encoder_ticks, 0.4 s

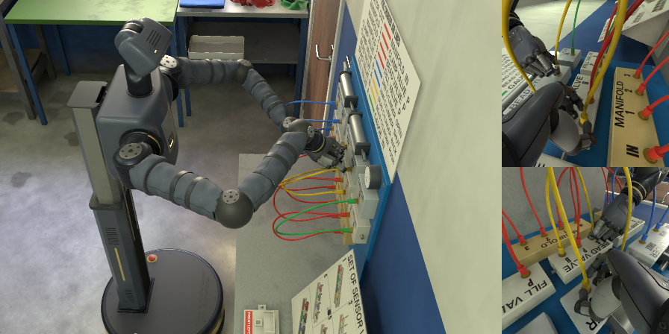R joints 97 36 -88 96 69 -61 -58, 660 -112 1162, 82 -27 -51, -5 85 -53, 10, tips 17 29 106, 17 65 108, 7 44 75, -10 40 66, -22 39 60. L joints 68 38 -88 93 -51 -10 80, 659 14 1045, 82 -29 -49, -1 85 -53, 10, tips 17 -29 107, 17 -65 108, 6 -44 74, -10 -41 66, -21 -39 60. Torso joints 758. Base. Camera 407 -1213 2197, -2 73 -68, 100 4 1
3153,2454,1051,3144,2831,1354,1387,10,17,29,106,17,65,108,7,44,75,-10,40,66,-22,39,60,2824,2477,1049,3111,1467,1931,2961,10,17,-29,107,17,-65,108,6,-44,74,-10,-41,66,-21,-39,60,758,0,0,2048

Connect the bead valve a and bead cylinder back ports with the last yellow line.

3153,2466,1051,3178,2821,1345,1410,7,18,32,105,19,60,107,7,44,74,-10,41,65,-21,39,59,2823,2477,1050,3110,1466,1932,2961,10,17,-29,107,17,-65,107,7,-44,75,-10,-41,66,-21,-39,60,758,0,0,2048
